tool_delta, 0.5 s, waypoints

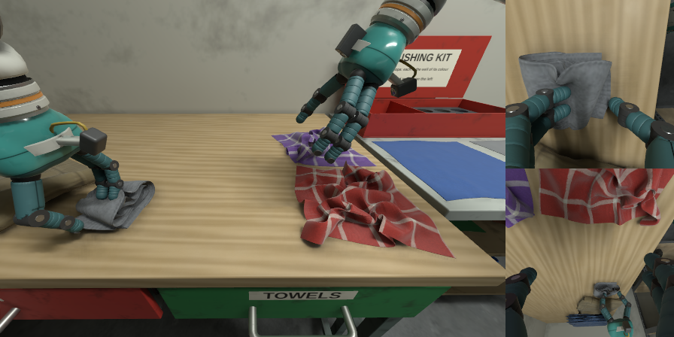R 99 109 286, -50 86 0, 1 0 -100, 125, tips 0 -72 145, 12 70 147, -12 70 146. L -249 201 202, 0 100 8, -13 8 -99, 44, tips 0 31 146, 12 -30 147, -12 -30 146. Base. Head 0 33. Camera 1054, 0 54 84, 100 0 0

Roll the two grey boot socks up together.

R502500499500500500483t500511500i500490500m500489500 L498499488500500500502t500501499i500498500m500500501 B500500500
